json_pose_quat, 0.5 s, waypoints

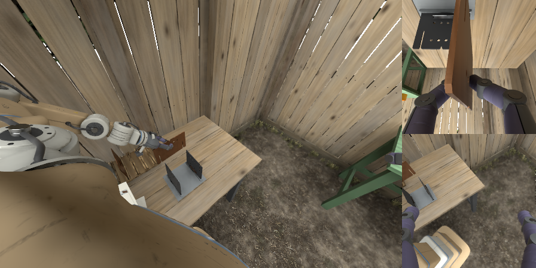R 363 -168 614, 49 47 -73, 62 -78 -8, 126, tips 0 -74 146, 0 74 147. L 329 421 262, 64 -18 -74, 23 97 -3, 0, tips 0 6 145, 0 -7 146. Base. Head 36 46. Camera 79 49 771, 56 41 -72, 59 -81 0
{"right": {"position": [0.363, -0.168, 0.614], "rotation": [0.155, -0.883, -0.295, -0.332], "gripper": 0.126, "thumb": [0.000, -0.074, 0.146], "index": [0.000, 0.074, 0.147]}, "left": {"position": [0.329, 0.421, 0.262], "rotation": [0.353, 0.104, 0.928, -0.058], "gripper": 0.000, "thumb": [0.000, 0.006, 0.145], "index": [0.000, -0.007, 0.146]}, "base": [0.000, 0.000, 0.000], "head": [0.627, 0.802]}

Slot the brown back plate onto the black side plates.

{"right": {"rotation": [0.155, -0.882, -0.295, -0.332]}, "left": {"position": [0.329, 0.401, 0.250], "rotation": [0.352, 0.133, 0.924, -0.072], "thumb": [0.000, -0.017, 0.131], "index": [0.000, 0.028, 0.122]}}
